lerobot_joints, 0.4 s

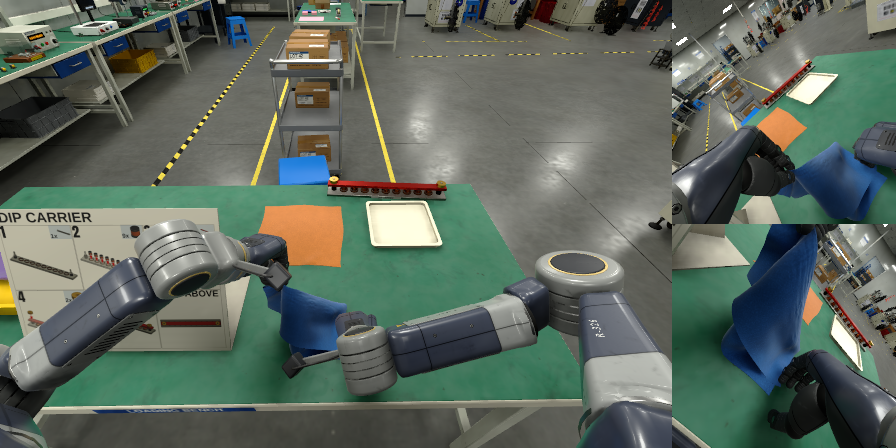R joints 20 71 -111 115 30 -88 94, 371 -31 18, -5 -11 -99, 99 14 -7, 39, tips 15 19 125, 21 73 125, 4 74 125, -12 74 121, -28 77 109. L joints 49 61 -73 124 46 -86 44, 436 105 169, 4 -10 -99, -95 30 -7, 0, tips 15 -40 125, 22 -52 126, 4 -50 126, -13 -47 121, -27 -49 110. Torso joints 526. Base. Head 0 43. Camera 116 0 612, 73 0 -68, 0 -100 0
{"right_j1.pos": 20.4, "right_j2.pos": 70.9, "right_j3.pos": -111.1, "right_j4.pos": 115.2, "right_j5.pos": 30.3, "right_j6.pos": -88.0, "right_j7.pos": 94.0, "right_grip.pos": 41, "right_thumb_x.pos": 15.4, "right_thumb_y.pos": 19.4, "right_thumb_z.pos": 124.6, "right_index_x.pos": 21.2, "right_index_y.pos": 73.0, "right_index_z.pos": 125.0, "right_middle_x.pos": 3.8, "right_middle_y.pos": 74.5, "right_middle_z.pos": 125.4, "right_ring_x.pos": -12.2, "right_ring_y.pos": 74.4, "right_ring_z.pos": 121.2, "right_little_x.pos": -27.9, "right_little_y.pos": 76.6, "right_little_z.pos": 109.4, "left_j1.pos": 49.4, "left_j2.pos": 60.7, "left_j3.pos": -72.9, "left_j4.pos": 124.3, "left_j5.pos": 46.4, "left_j6.pos": -86.5, "left_j7.pos": 43.5, "left_grip.pos": 0, "left_thumb_x.pos": 15.4, "left_thumb_y.pos": -40.0, "left_thumb_z.pos": 125.2, "left_index_x.pos": 21.8, "left_index_y.pos": -51.9, "left_index_z.pos": 126.1, "left_middle_x.pos": 4.3, "left_middle_y.pos": -50.4, "left_middle_z.pos": 125.9, "left_ring_x.pos": -12.8, "left_ring_y.pos": -47.1, "left_ring_z.pos": 121.4, "left_little_x.pos": -27.2, "left_little_y.pos": -48.9, "left_little_z.pos": 109.5, "t1.pos": 525.8, "forward.pos": 0.0, "left.pos": 0.0, "turn_left.pos": 0.0, "pan.pos": 0.0, "tilt.pos": 42.9}

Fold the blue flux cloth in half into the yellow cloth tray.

{"right_j1.pos": 19.9, "right_j2.pos": 70.2, "right_j3.pos": -111.6, "right_j4.pos": 116.0, "right_j5.pos": 29.8, "right_j6.pos": -88.9, "right_j7.pos": 94.9, "right_grip.pos": 40, "right_thumb_x.pos": 15.4, "right_thumb_y.pos": 19.5, "right_thumb_z.pos": 124.6, "right_index_x.pos": 21.2, "right_index_y.pos": 72.0, "right_index_z.pos": 126.0, "right_middle_x.pos": 3.9, "right_middle_y.pos": 74.5, "right_middle_z.pos": 125.4, "right_ring_x.pos": -12.2, "right_ring_y.pos": 74.4, "right_ring_z.pos": 121.2, "right_little_x.pos": -27.5, "right_little_y.pos": 76.1, "right_little_z.pos": 109.5, "left_j1.pos": 49.4, "left_j2.pos": 60.8, "left_j3.pos": -72.8, "left_j4.pos": 124.3, "left_j5.pos": 46.4, "left_j6.pos": -86.5, "left_j7.pos": 43.5, "left_grip.pos": 0, "left_thumb_x.pos": 16.9, "left_thumb_y.pos": -61.1, "left_thumb_z.pos": 116.9, "left_index_x.pos": 19.8, "left_index_y.pos": -38.4, "left_index_z.pos": 120.6, "left_middle_x.pos": 4.7, "left_middle_y.pos": -44.0, "left_middle_z.pos": 122.5, "left_ring_x.pos": -12.7, "left_ring_y.pos": -47.3, "left_ring_z.pos": 121.1, "left_little_x.pos": -27.5, "left_little_y.pos": -49.3, "left_little_z.pos": 109.5, "t1.pos": 525.7, "forward.pos": 0.0, "left.pos": 0.1, "turn_left.pos": 0.0, "pan.pos": 0.1, "tilt.pos": 43.0}
